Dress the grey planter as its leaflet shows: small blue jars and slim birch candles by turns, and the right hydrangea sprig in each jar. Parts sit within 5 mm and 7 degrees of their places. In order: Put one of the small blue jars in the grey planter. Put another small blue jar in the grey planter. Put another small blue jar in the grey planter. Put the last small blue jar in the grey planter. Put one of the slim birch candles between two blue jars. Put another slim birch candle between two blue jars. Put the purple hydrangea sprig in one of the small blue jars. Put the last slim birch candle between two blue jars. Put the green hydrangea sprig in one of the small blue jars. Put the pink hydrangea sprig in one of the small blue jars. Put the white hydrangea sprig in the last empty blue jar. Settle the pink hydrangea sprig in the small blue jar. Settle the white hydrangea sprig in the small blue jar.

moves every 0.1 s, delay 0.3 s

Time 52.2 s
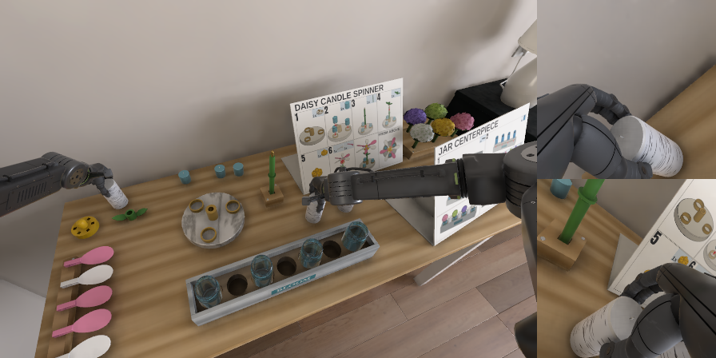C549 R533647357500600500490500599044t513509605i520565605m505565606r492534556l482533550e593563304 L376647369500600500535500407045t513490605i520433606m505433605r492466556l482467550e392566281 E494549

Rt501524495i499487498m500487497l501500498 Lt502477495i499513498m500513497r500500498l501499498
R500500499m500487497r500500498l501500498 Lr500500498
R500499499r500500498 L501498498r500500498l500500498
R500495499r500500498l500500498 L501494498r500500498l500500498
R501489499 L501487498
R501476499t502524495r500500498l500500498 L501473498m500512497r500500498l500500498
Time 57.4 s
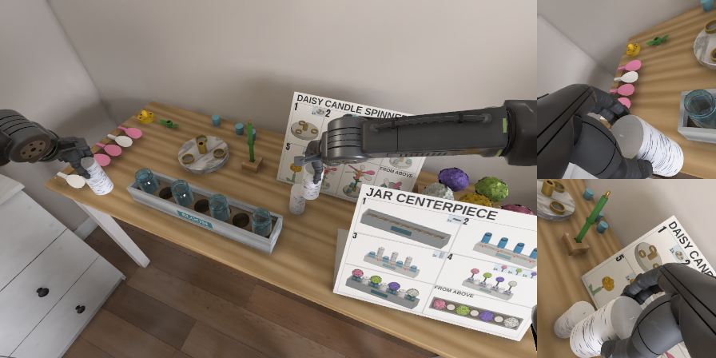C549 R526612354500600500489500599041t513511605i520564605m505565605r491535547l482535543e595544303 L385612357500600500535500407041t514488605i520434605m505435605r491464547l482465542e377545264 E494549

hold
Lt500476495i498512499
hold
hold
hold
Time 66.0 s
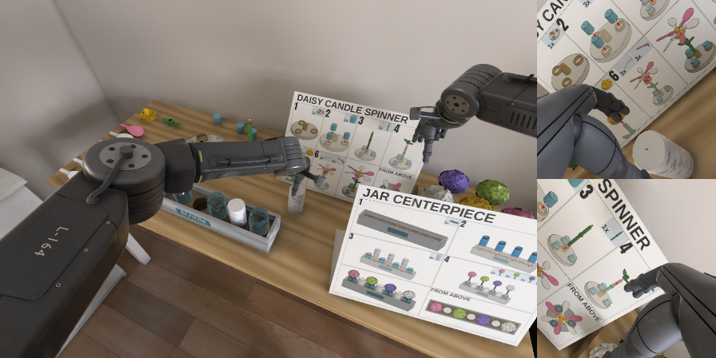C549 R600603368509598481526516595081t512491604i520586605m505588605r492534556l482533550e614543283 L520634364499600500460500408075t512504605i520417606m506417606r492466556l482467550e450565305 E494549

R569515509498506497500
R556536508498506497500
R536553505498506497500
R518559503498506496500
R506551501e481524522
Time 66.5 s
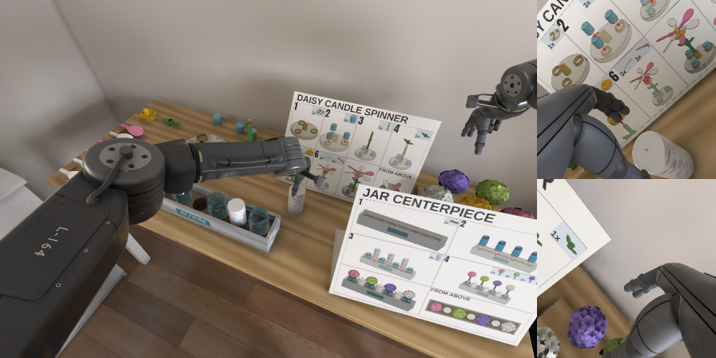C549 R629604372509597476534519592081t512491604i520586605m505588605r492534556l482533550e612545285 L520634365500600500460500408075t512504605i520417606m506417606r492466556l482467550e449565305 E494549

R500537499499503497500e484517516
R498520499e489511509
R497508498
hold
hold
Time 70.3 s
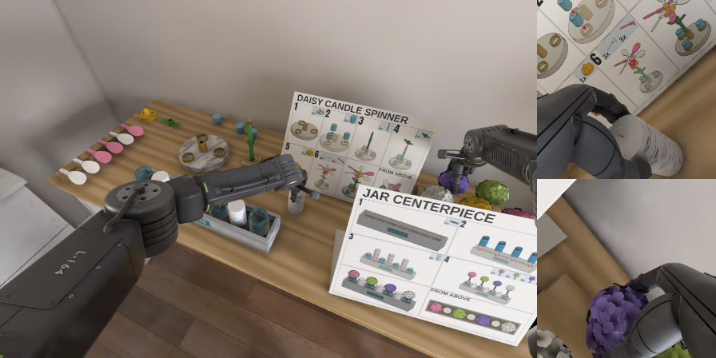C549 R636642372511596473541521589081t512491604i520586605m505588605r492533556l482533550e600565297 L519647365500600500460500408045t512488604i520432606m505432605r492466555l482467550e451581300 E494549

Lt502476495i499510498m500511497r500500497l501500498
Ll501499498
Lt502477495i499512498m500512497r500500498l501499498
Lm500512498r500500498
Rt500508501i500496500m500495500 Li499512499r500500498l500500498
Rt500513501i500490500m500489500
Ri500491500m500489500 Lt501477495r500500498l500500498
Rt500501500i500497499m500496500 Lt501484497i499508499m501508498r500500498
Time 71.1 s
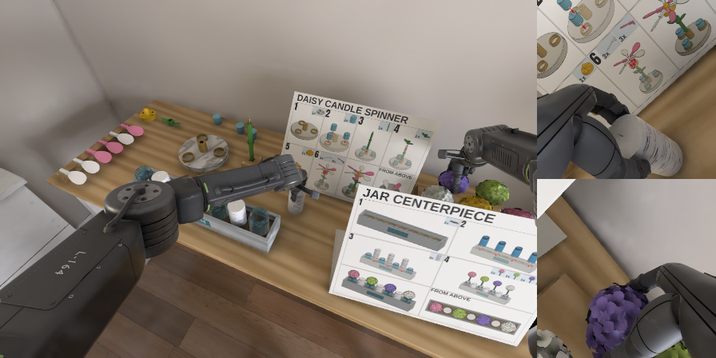C549 R636642372511596473541521589081t512491604i520586605m505588605r492534555l482533550e600565297 L519647365500600500460500408041t513487604i520433605m505434605r492466551l482466547e451581300 E494549

Rt500501500i500507499 Lr500500498l500500498
Rt500506501i500502500m500498500r500500499 Lr500499498
Rt500512501i499497501m500496500r500500497l500500498 Lm500508498l500499499
Rt500513501i499493501m500494500l501500498
Rm500493500 Lt501483497i499509499m500509498r499499499l500499499
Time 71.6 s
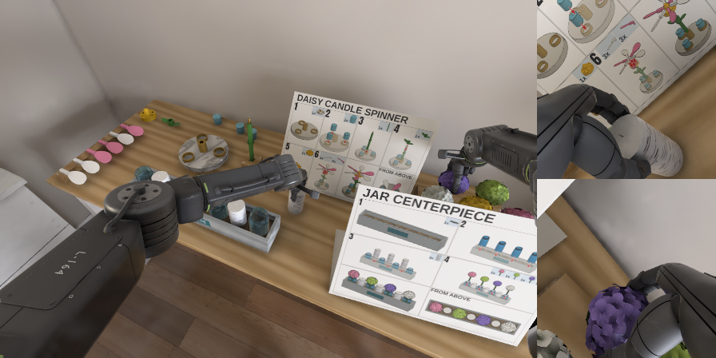C549 R636642372511596473541521589069t513499604i520582606m505580605r492534555l482533550e600565297 L519647365500600500460500408042t513487604i520433605m505433605r492466549l482466544e451581300 E494549

Rr500500498l501500498 Lt501480497i499510499m500510498
Rr500500498 Lt501478495i499511498m500511497r500499499
Rm500493499r500500498l500500498 Lt501477495i499512498m500512497r500499500
Rr500500498l500500498
hold
R499497498t500510500i500497500m500494500r500500498l500500498 L499498498t501484497i498508499m500508498
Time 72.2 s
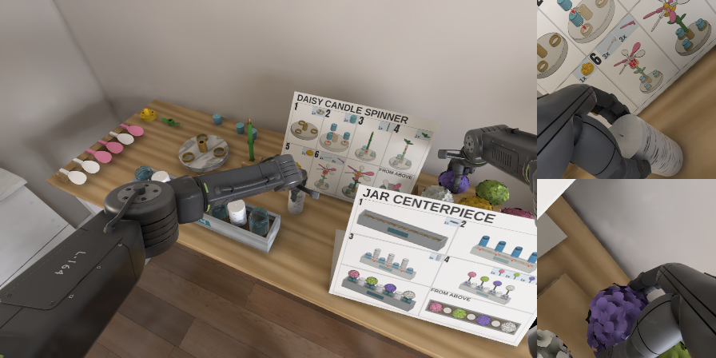C549 R636642372511596473541521589063t512503605i520579606m505579606r492534551l483533547e600565297 L519647365500600500460500408041t513487604i520433605m505434605r492465547l482465543e451581300 E494549

R499493498 L499494498
R499487497 L499486498
R498475497i500496501m500493500r500501499l500501499 L499472499t501482497
R498463497 L498458498t502480496i499510499m500510498
R498451498500501500500 L488446498t502477495i499511498m500511497
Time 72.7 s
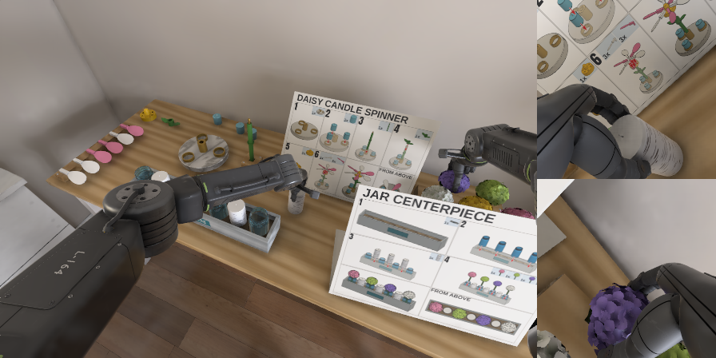C549 R636640372511596473541521589061t512504605i519578606m505578605r492534549l482533544e601564296 L519645364500600500460500408042t513487604i520433605m505434605r491464547l482465542e450580300 E494549

R498447497500502500500 L474441497
R498454498t500509500i500497500r499501499l500501499 L453449497
R498466498500502500500 L435462496t502476494
R498480498 L424473496e432484489
L419479495e432485483
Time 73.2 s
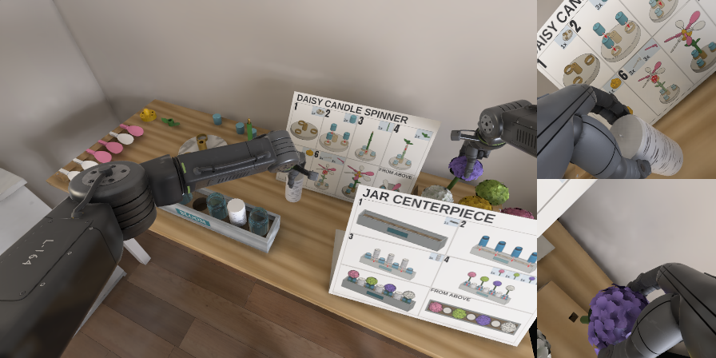C549 R636623372511596473542520588059t512505605i519576607m505576605r492535548l482534543e607553292 L512625364500600501460501408041t513487604i520433605m505434605r491464547l482465542e438571303 E494549

R499496498 L418481495e435486478
Rt500509499m499494499r500501500 L417482495e438486473
L417483495
Rt500509499i501497499 L418484495
Rt500510500i501495500m500493500 L421489495
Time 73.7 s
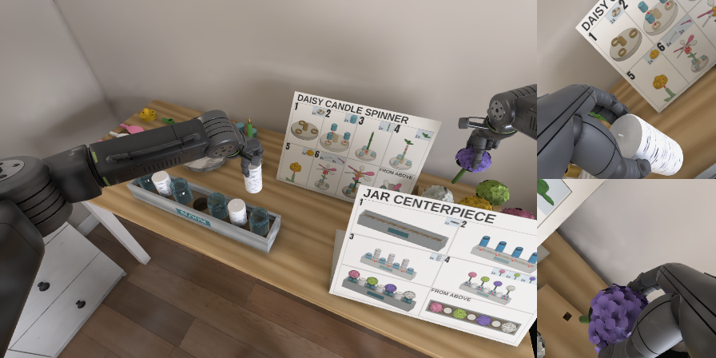C549 R636618372510596472543521588057t512506605i519576606m505576605r491536547l482535542e608551291 L480616362500600501460501408041t513486604i520433605m505433605r491464547l482465542e410565295 E494549

L429496495
Rt500508500i500497500m500494500 L447505496
Rt500506500i500499500m500496500l500500501 L468511497
Rt500505500r500499501 L485510498
Rt500504500m500497500l501499502
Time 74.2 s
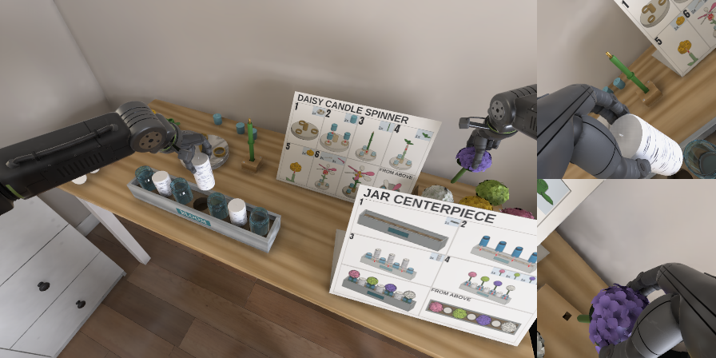C549 R636618372511596472543521588055t512506605i520574606m505574605r491536547l482535542e608551291 L450613361501600500460500408041t513486604i520433605m505433605r491464547l482465542e391563282 E494549

Rt500503500r500499502
Ri500499500l501499502
Rr500500502
hold
Rl500500501 L499502499
L499509500
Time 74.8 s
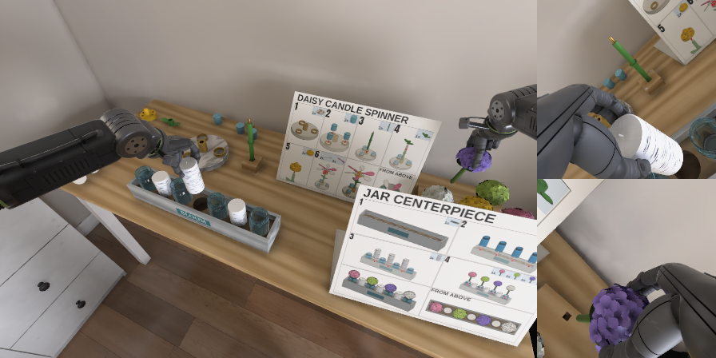C549 R636618372511596472543521588056t512506605i520575606m505574606r491535550l482534545e608551291 L446616361500600500460500408041t513486604i520433605m505433605r491464547l482465542e390564280 E494549

Ri500500499 L498519500e504505503
Rt500502500r500499501 L498530499
Rm500498500 L498536499
Rt500501500l501500501 L499538498
Ri500501501m500499500r500500501 L500532499
Rt500501500r500500502l500500502 L500525498
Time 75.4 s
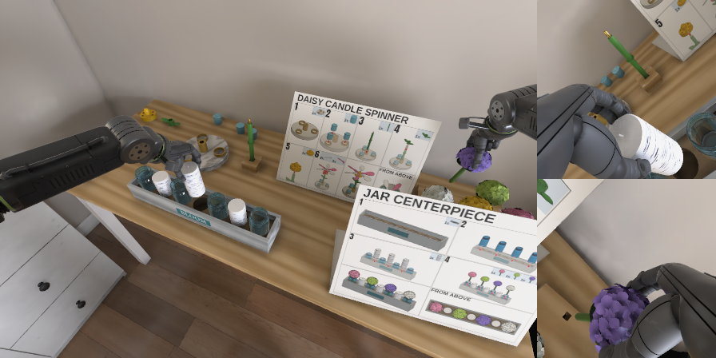C549 R636618372511596472543521588056t512506605i520575605m505574606r491535551l482534546e608551291 L446623361500600500460500408041t513486604i520433605m505433605r491464547l482465542e391567281 E494549

L499517498
Rt500502500i500499500m500498500 L499512498
Rt500507500i500497500m500496499r500500499l501500499 L500510499
Rt500508500i499496500m500495499r500500498l501500498 L500510499
L499511499
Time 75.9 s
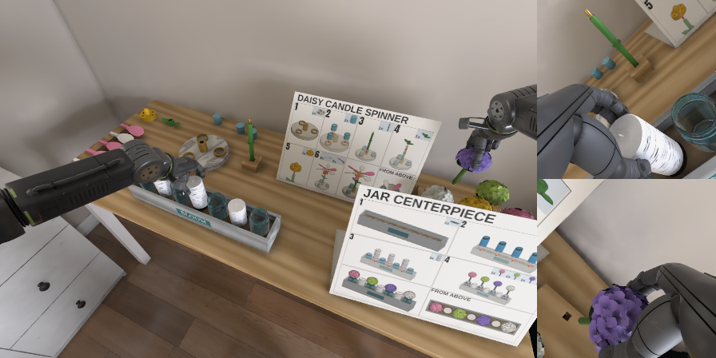C549 R636618372511596472543521588057t512505605i520576606m505575606r492534553l482534548e608551291 L446635361500600500460500408041t513486604i520433605m505433605r491464547l482465542e393572281 E494549

Rt500505500i500499500m500497500r500500498l500500498 L499512499
Rt500503500m500498500r500501498 L499512498
Rt500502500i500501500r500501499 L499510498
Rt500501500m500499500r500500501l500500501 L499507498t501477495i498512499m500512497
L500505499
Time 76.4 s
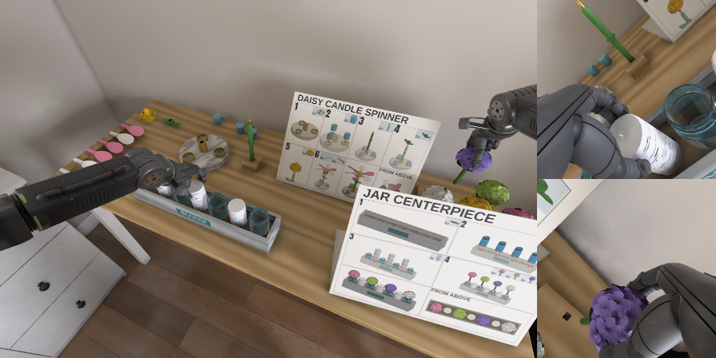C549 R636618372511596472543521588055t512506605i520574606m505574605r492534551l482534546e608551291 L446640361500600500460500408041t513486604i520433605m505433605r491464547l482465542e394575281 E494549

Rt500501500r500499502l500500502
Rm500498500
Rt500502500
hold
hold
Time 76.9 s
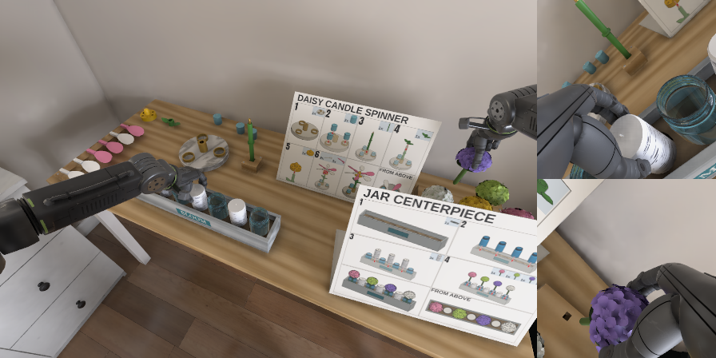C549 R636618372511596472543521588056t512506605i520575606m505574605r492534552l482534547e608552291 L446643361500600500460500408041t513487604i520433605m505434605r491464547l482465542e395576281 E494549

hold
hold
hold
L500500499
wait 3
R498492499500499500500 Lt501488498i500506499m500506499
R497483498t501503500 L499498499t501500500i500500501m500501500
R491466498500497500500e504484494 L499497498t500501500i500499500m500499500
R482455496500496500500e507478490 L499495498t500501500i500498500m500498500
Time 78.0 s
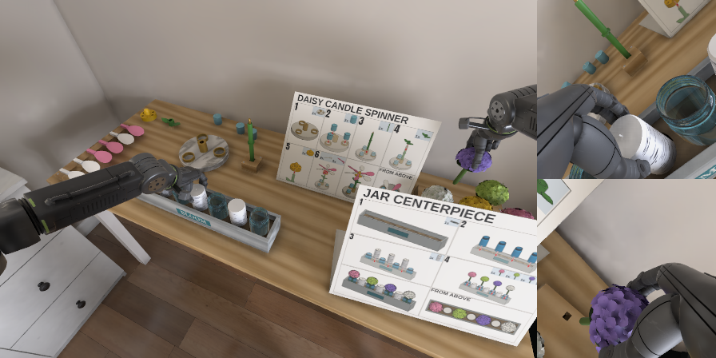C549 R636618372511596472543521588057t512506605i520575606m505574605r492534552l482534547e608551291 L446643361500600500460500408041t512487604i520433605m505434605r491464547l482465542e395576281 E494549

R463454494500495500500e508476488 L499488498t500501500i500498500m500498500
R445462492500494500500t499502500e507479488 L499477498t500502500i500497500m500497500
R431477491500494500500t499501500e504485491 L496459495500499500500t500509500i500492500m500491500r500500501l500501503
R424491491500493500500e499490499 L491444492500498500500t500513500i500488500m500487500r500502505e484472494
R421500491500493501500r500500501e494493506 L485434487500498500500t500516500i500487500m501484500r500501504l501502505e479467487
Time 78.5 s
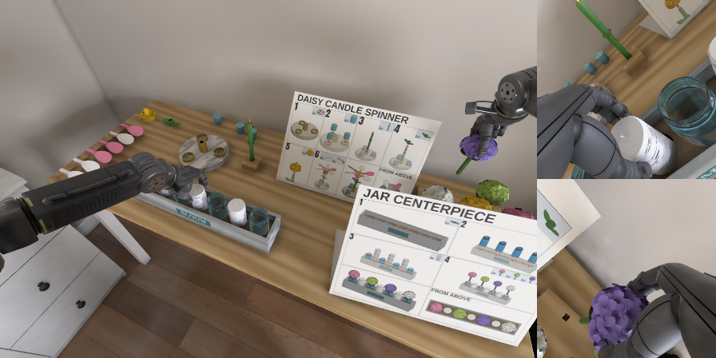C549 R629604371512596473538520590056t513506605i520575606m505574605r492534552l482534547e612543286 L446641361500600500460500408047t513489605i520430606m505431605r491464547l482465542e394574281 E494549

R421504491499493501500t500502500e490494512 L480431482500497500500t500513499i500490499m501488500l500501502e476467482
R421505490499494501500t500503500i500499500e486494516 L477430478i500494499m500494500r500502503l500500501e476469477
R420506490499494501500r500500499e482494521 L475431476499497500500r500502503l500500501e477471476
R420506491500494501500e478494524 L474432475499497500500e480472475
R420506491500493501500e474493526 L474432476
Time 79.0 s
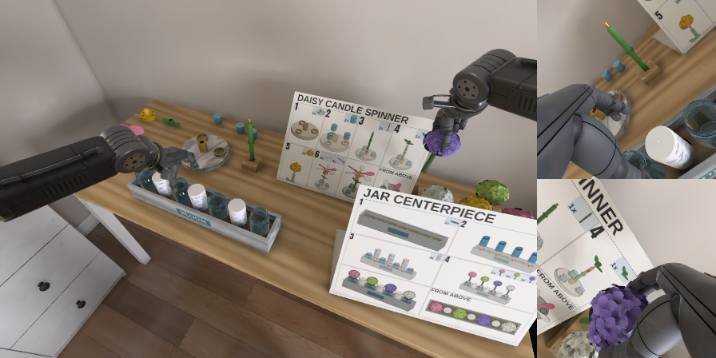C549 R598601368515596475529520593057t512505605i520575606m505574605r492534553l482534547e610539287 L441617357500600501463501407081t513508604i520414605m505412606r492465551l482467547e385562275 E494549

R421506491500493501500t500502500 L475435477499498500500r500499501l500500501
R421506491500493501500 L478441479499498500500l500500501
R422506491500494501500i500501500 L483454483r500499501l500500501
R422506491500494500500t500501500r500500501e456497531 L488468488l501500501
R422506491500493501500m500499500e448490530 L493482493
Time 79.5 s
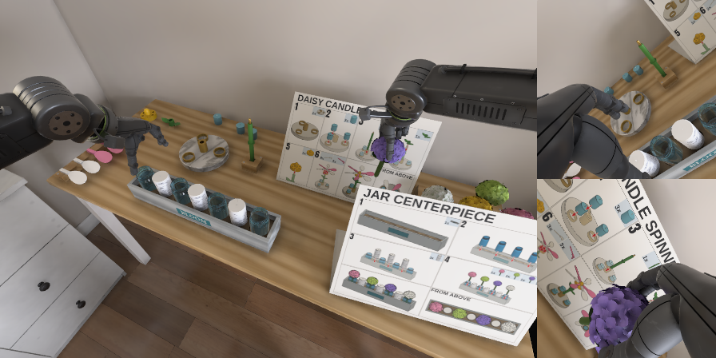C549 R565604365517596476520520596057t512505605i520575606m505574605r492534552l482534547e600537298 L431589347500600501466501406081t513509604i520413605m505412606r492467555l482467548e378552264 E494549

R422506491500493500500t500502500m500498500e444488527 L497491496500499500500
R423506491500493501500t500504500i500499500e441493525 Ll500500501
R422505491500494501500i500498500m500497500r500501499e439498522
R423505491500494501500l501500499e435495517
R423505490500493501500t500503500i500499500e432499514
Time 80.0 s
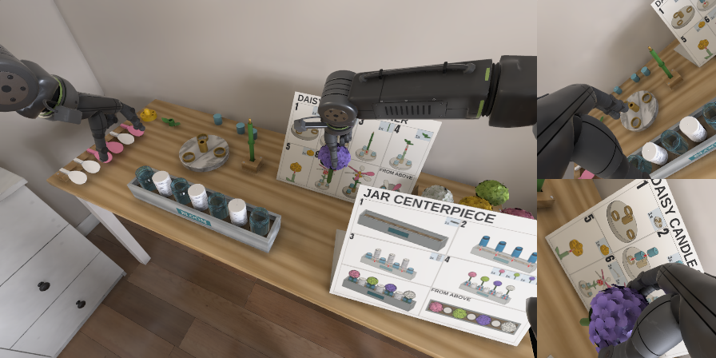C549 R532606361520596478511520597057t512505605i520576606m505575606r492534553l482534547e579534310 L427579344500600500468500405081t512510604i520413605m505412606r492466555l482467549e376549261 E494549

R423505491500493500500t500502500m500498500e434504509
R423506491500493501500i500501500l500500501e434511506
R423506491501493501500t500501500m500499500r500500501 L501499499
R424506491501493501500e436524499
R428505491501494501500r500499501e443533496
